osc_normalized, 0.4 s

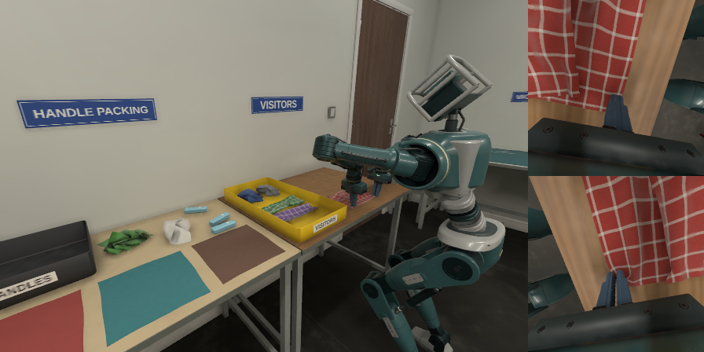R 316 -69 794, 4 13 -99, 100 -3 4, 5. L 320 135 794, -1 -12 -99, -100 4 1, 0. Base. Camera -260 1133 1287, 76 -58 -30, -62 -79 -2

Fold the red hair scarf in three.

[0.000, 0.000, 0.000, 0.000, 0.000, 0.000, 0.88, -0.003, 0.004, 0.059, 0.002, 0.015, 0.000, 1.00, 0.000, 0.000, 0.000]
